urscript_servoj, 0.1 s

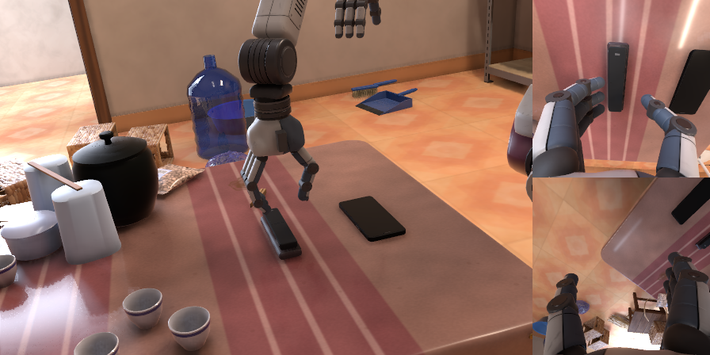R joints 156 -14 48 91 -48 -48 -14, 566 102 725, 0 0 -100, 0 100 0, 126, tips 0 -75 145, 23 74 147, 0 74 147, -23 74 147. L joints 125 4 -40 87 -92 39 133, 568 492 501, 1 1 -100, -72 -70 -1, 53, tips 0 39 145, 23 -32 146, 0 -32 146, -23 -32 146. Torso joints 29. Camera 110 1197 901, 52 -76 -40, -85 -52 -11
servoj([2.7305, -0.2489, 0.8461, 1.5857, -0.8368, -0.8376, -0.2426]) # right
rq_move(0) # right
set_thumb([0.000, -0.075, 0.145]) # right
set_index([0.023, 0.074, 0.147]) # right
set_middle([0.000, 0.074, 0.147]) # right
set_ring([-0.023, 0.074, 0.147]) # right
servoj([2.1754, 0.0701, -0.6963, 1.5267, -1.6024, 0.6866, 2.3265]) # left
rq_move(147) # left
set_thumb([0.000, 0.039, 0.145]) # left
set_index([0.023, -0.032, 0.146]) # left
set_middle([0.000, -0.032, 0.146]) # left
set_ring([-0.023, -0.032, 0.146]) # left
set_torso([0.029])

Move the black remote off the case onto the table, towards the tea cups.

servoj([2.7302, -0.2488, 0.8462, 1.5853, -0.8365, -0.8385, -0.2431]) # right
servoj([2.1635, 0.0804, -0.7125, 1.4835, -1.6262, 0.7015, 2.3630]) # left
rq_move(160) # left
set_thumb([0.000, 0.033, 0.145]) # left
set_index([0.023, -0.031, 0.146]) # left
set_middle([0.000, -0.031, 0.146]) # left
set_ring([-0.023, -0.031, 0.146]) # left
